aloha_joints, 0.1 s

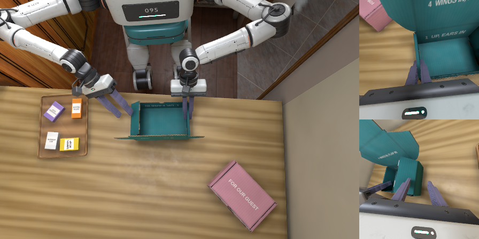R joints 111 66 -101 127 -97 50 -98, 489 -146 87, 54 46 -71, -7 -81 -58, 58. L joints 116 34 -110 118 -107 70 -96, 512 105 38, 54 -4 -84, -7 -100 0, 9. Torso joints 207. Base. Camera 736 44 983, -22 3 -98, 9 100 1
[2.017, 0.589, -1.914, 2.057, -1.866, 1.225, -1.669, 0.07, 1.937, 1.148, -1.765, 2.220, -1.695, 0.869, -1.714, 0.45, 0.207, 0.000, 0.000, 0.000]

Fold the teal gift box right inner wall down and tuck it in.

[2.016, 0.589, -1.914, 2.058, -1.868, 1.223, -1.666, 0.00, 1.898, 1.099, -1.775, 2.257, -1.849, 0.839, -1.557, 0.45, 0.207, 0.000, 0.000, 0.000]
